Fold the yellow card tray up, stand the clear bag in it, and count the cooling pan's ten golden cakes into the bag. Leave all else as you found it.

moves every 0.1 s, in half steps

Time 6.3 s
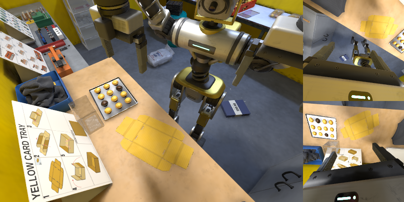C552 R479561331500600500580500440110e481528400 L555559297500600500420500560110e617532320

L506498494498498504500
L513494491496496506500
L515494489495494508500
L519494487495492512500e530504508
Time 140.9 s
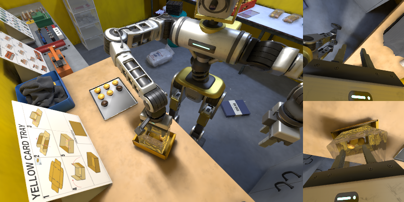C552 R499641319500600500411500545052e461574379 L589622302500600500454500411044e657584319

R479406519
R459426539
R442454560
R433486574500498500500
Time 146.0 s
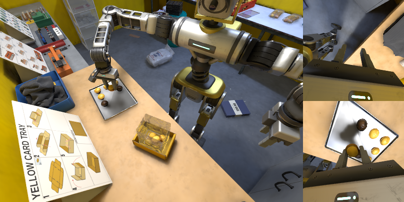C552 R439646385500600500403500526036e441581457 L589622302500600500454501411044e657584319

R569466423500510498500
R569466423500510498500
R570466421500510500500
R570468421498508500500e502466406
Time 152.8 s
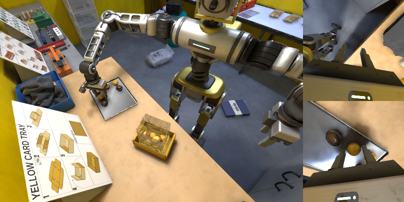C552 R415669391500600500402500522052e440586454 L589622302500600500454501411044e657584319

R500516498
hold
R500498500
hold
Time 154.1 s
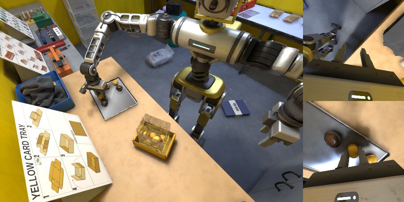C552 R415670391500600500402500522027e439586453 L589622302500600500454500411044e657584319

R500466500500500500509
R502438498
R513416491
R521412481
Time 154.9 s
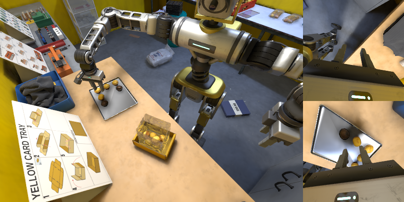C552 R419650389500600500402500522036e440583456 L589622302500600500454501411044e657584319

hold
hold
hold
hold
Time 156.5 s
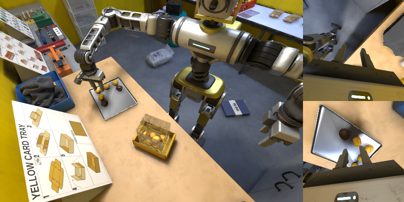C552 R419650388500600500402500522036e440583456 L589622302500600500454500411044e657584319

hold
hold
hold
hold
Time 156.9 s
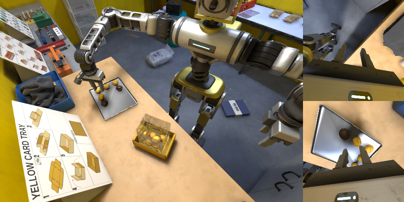C552 R419650388500600500402500522036e440583456 L589622302500600500454500411044e657584319

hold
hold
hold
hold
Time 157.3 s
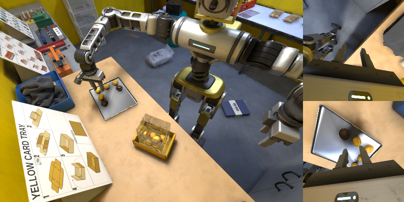C552 R419650389500600500402500522036e440583456 L589622302500600500454500411044e657584319

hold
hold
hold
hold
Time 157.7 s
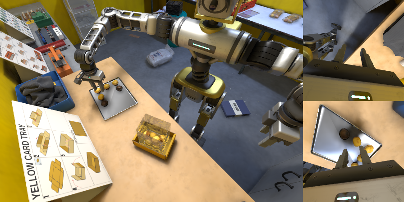C552 R419650389500600500402500522036e440583456 L589622302500600500454500411044e657584319

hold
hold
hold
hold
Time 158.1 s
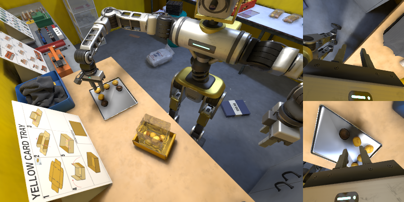C552 R419650389500600500402500522036e440583456 L589622302500600500454500411044e657584319

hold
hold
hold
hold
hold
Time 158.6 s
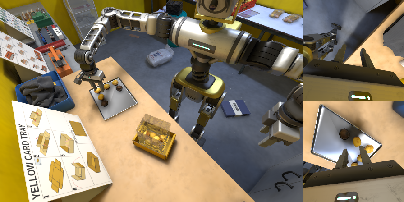C552 R419650389500600500402500522036e440583456 L589622302500600500454500411044e657584319

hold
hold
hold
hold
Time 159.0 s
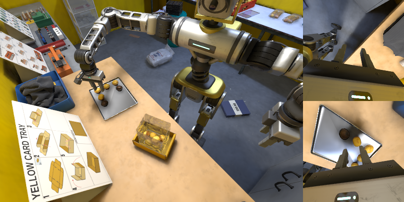C552 R419650389500600500402500522036e440583456 L589622302500600500454500411044e657584319

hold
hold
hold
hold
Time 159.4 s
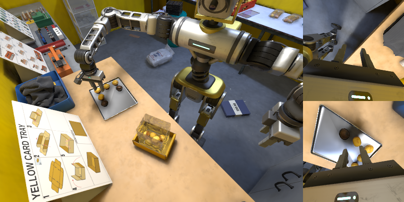C552 R419650388500600500402500522036e440583456 L589622302500600500454500411044e657584319

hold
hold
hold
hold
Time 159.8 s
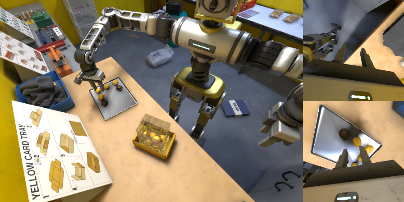C552 R419650389500600500402500522036e440583456 L589622302500600500454500411044e657584319

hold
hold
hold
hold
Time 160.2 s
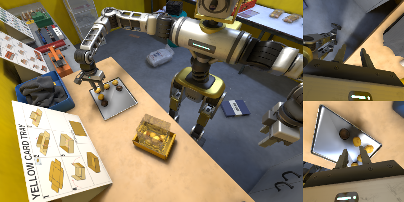C552 R419650389500600500402500522036e440583456 L589622302500600500454500411044e657584319

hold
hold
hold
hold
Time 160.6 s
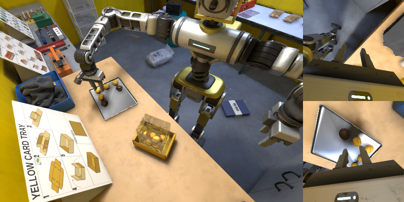C552 R419650389500600500402500522036e440583456 L589622302500600500454500411044e657584319

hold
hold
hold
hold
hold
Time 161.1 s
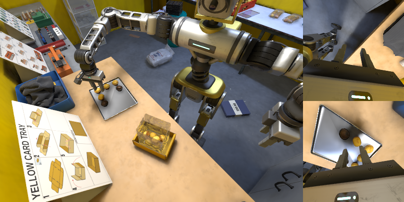C552 R419650389500600500402500522036e440583456 L589622302500600500454500411044e657584319

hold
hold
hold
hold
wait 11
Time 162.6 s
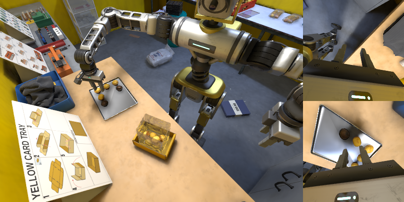C552 R419650389500600500402500522036e440583456 L589622302500600500454500411044e657584319

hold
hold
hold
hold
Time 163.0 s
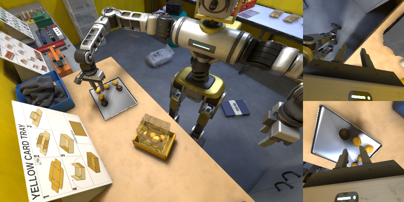C552 R419650389500600500402500522036e440583456 L589622302500600500454500411044e657584319

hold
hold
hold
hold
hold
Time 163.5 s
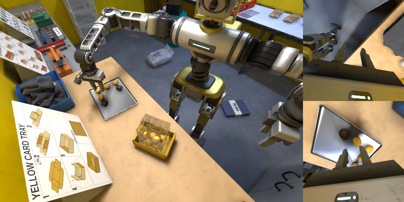C552 R419650389500600500402500522036e440583456 L589622302500600500454500411044e657584319

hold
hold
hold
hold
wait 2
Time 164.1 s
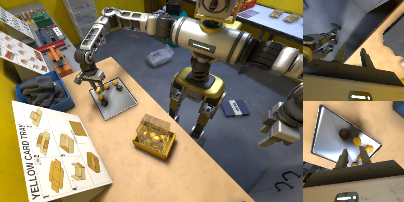C552 R419650389500600500402500522036e440583456 L589622302500600500454500411044e657584319

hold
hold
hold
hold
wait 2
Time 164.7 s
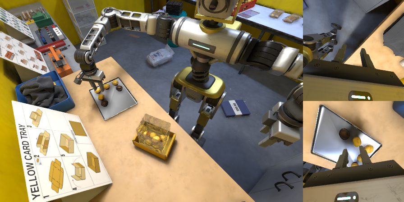C552 R419650389500600500402500522036e440583456 L589622302500600500454500411044e657584319

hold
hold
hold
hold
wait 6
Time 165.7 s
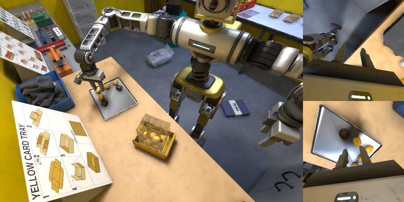C552 R419650389500600500402500522036e440583456 L589622302500600500454500411044e657584319

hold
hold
R498504500500514500516
R498506500500528500500
R498508500500534500500
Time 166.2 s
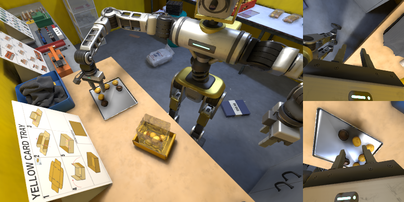C552 R418651389500600500405500532052e440583456 L589622302500600500454500411044e657584319

R498508502500536500500
R498508502500536500500
R498508502500536500500
R498508502500536500500e498494496
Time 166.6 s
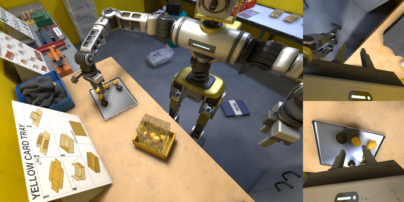C552 R418653389500600500418500557052e440583456 L589622302500600500454500411044e657584319

R496508502500536500500
R496508500500536500500
R498510502500536500500
R498508500500536500500
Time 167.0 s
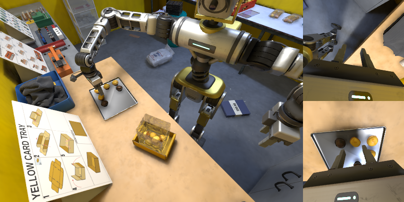C552 R417655389500600500437500577052e440583455 L589622302500600500454500411044e657584319

R498508500500536500500
R498508500500536500500
R498508502500538500500
R498508502500538500500
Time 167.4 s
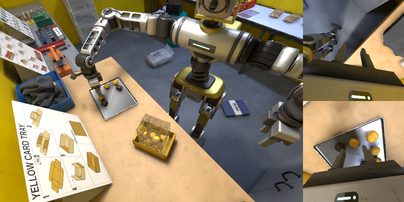C552 R417656389500600500461500592052e440584455 L589622302500600500454500411044e657584319

R498508502500536500500
R498508502500536500500
R496508500500536500500
R496508500500536500500
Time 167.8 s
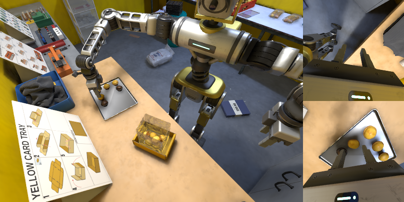C552 R416658390500600500488500599052e440584455 L589622302500600500454500411044e657584319

R498508502500536500500
R498508502500534500500
R498508502500530500500
R500504500500518500500
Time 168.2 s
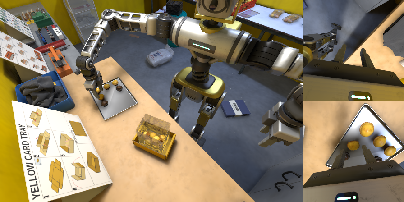C552 R416660390500600500514500599052e440585455 L589622302500600500454500411044e657584319

hold
R500500500
hold
hold
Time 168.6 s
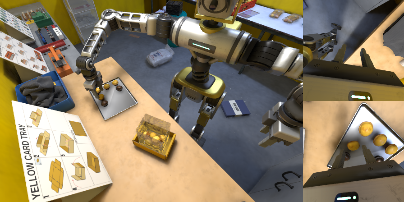C552 R416660390500600500517500599052e440585455 L589622302500600500454500411044e657584319

hold
hold
hold
hold
hold
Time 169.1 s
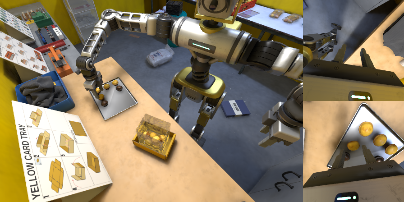C552 R416660390500600500517500599052e440585455 L589622302500600500454500411044e657584319

hold
hold
hold
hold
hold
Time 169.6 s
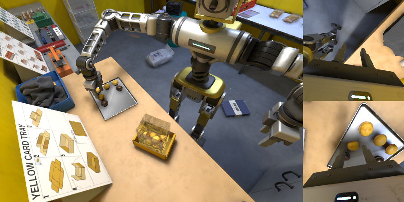C552 R416660390500600500517500599052e440585455 L589622302500600500454500411044e657584319

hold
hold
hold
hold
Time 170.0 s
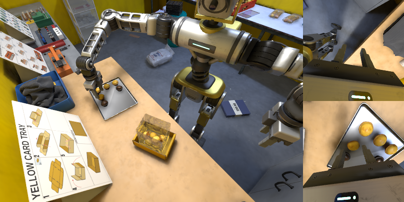C552 R416660390500600500517500599052e440585455 L589622302500600500454500411044e657584319

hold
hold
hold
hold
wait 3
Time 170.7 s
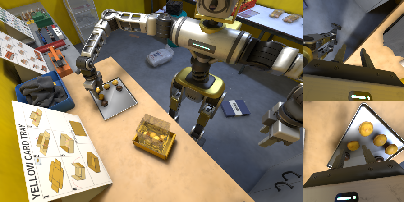C552 R416660390500600500517500599052e440585455 L589622302500600500454500411044e657584319

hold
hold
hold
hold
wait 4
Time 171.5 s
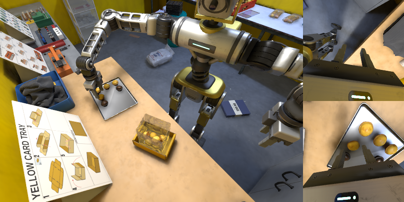C552 R416660390500600500517500599052e440585455 L589622302500600500454500411044e657584319

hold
R500538500e497500488
R500570500
R500550500
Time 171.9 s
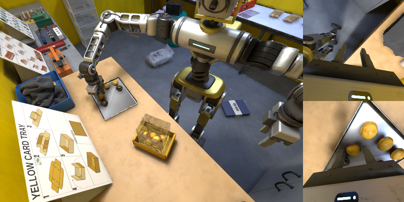C552 R416669390501600500517500599052e439585452 L589622302500600500454501411044e657584319

R502516500
hold
hold
hold
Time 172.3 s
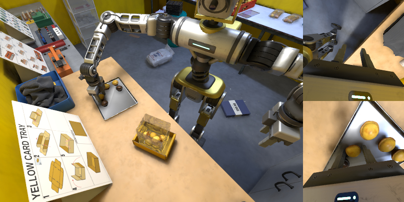C552 R416670390500600500517500599052e439586452 L589622302500600500454500411044e657584319

hold
hold
R500500500500500500484
R498502500
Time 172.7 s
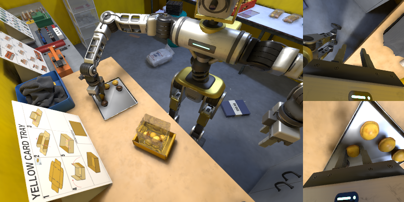C552 R416670390500600500517500599036e439586452 L589622302500600500454500411044e657584319

hold
R500498500
hold
R500490500
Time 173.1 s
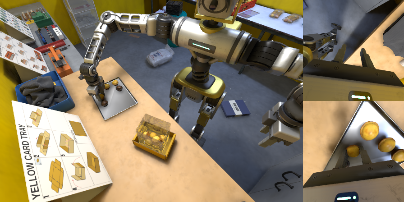C552 R416670390500600500517500599036e439586452 L589622302500600500454500411044e657584319

R500464500
R502436498
R513416491
R521414483
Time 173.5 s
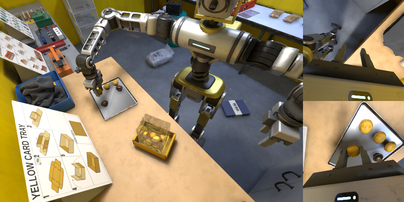C552 R417655388500600499517501599036e440584455 L589622302500600500454500411044e657584319

R515444487
hold
R500500500
hold
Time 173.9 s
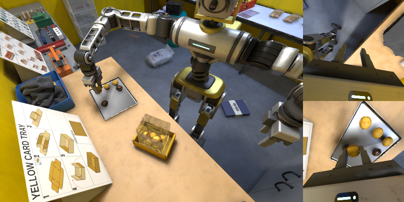C552 R419650387500600500517500599036e440582455 L589622302500600500454501411044e657584319

hold
hold
hold
hold
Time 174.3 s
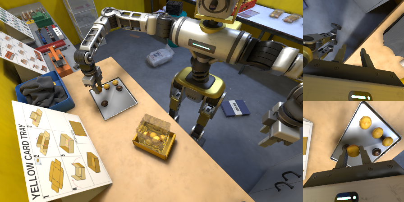C552 R419650387500600500517500599036e440582455 L589622302500600500454500411044e657584319

hold
hold
hold
hold
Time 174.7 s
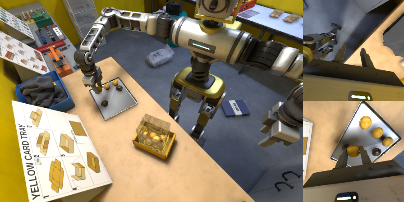C552 R419650387500600500517500599036e440582455 L589622302500600500454500411044e657584319

hold
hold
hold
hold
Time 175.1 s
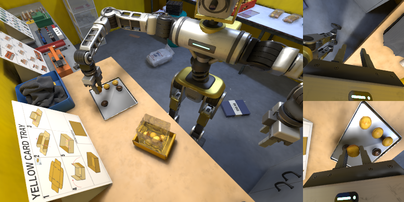C552 R419650387500600500517500599036e440582455 L589622302500600500454500411044e657584319

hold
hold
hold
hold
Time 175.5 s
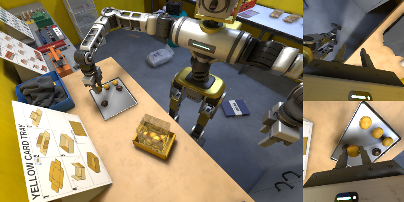C552 R419650387500600500517500599036e440582455 L589622302500600500454500411044e657584319

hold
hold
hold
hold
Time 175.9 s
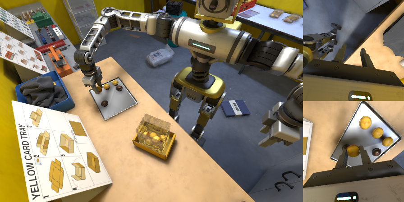C552 R419650387500600500517500599036e440582455 L589622302500600500454500411044e657584319

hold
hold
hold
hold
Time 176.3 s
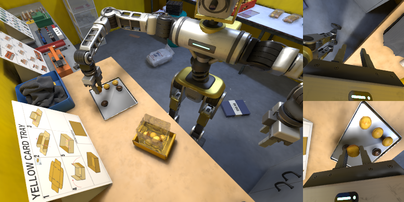C552 R419650387500600500517500599036e440582455 L589622302500600500454500411044e657584319

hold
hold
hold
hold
